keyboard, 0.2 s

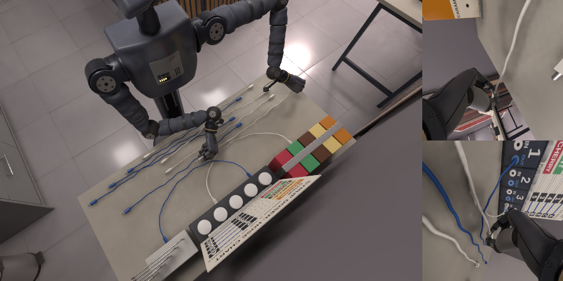R -64 1030 336, -66 59 -47, 61 6 -79, 4, tips 16 33 124, 16 60 126, 7 44 66, -10 42 58, -21 41 53. L 473 1028 756, 61 59 53, -62 -6 78, 3, tips 16 -35 124, 15 -61 126, 7 -44 64, -10 -43 57, -22 -41 52. Base. Camera 1937, -2 92 38, 100 2 0

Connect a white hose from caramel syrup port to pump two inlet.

R> d1 r15 q1 x4 thumb 1 2 0 index 0 -1 0 L> a1 r16 s2 x3
